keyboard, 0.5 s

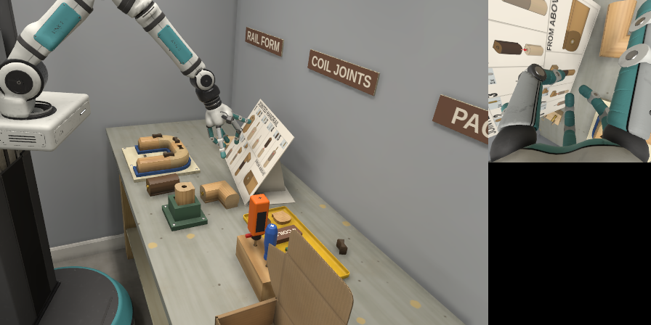R -12 550 1254, 41 91 8, -83 34 45, 35, tips 0 -26 146, 113 -37 129, 15 21 147, -15 21 147, -111 -36 131. Base. Camera 1520, 3 45 89, 100 -7 0

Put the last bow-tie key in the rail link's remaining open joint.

B 69 -134 0.0
